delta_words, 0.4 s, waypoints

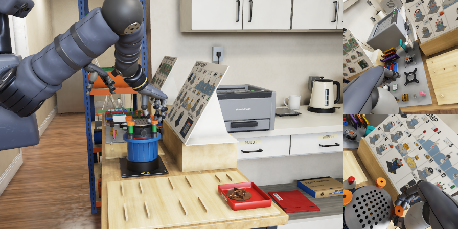R -66 253 1159, 3 100 3, 77 -4 63, 18, tips 15 30 124, 24 62 126, 6 64 126, -10 43 56, -22 42 50. L -321 206 1515, 0 100 0, -85 0 -53, 96, tips 15 12 123, 21 -106 124, 4 -106 125, -13 -107 122, -28 -104 102. Base. Camera 446, 0 20 98, 100 1 0

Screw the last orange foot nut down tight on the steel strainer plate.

R right 2 near 1 cw 51 close 17t504513497i499494499m500491496r500500500l501499501 L right 0 B500500500
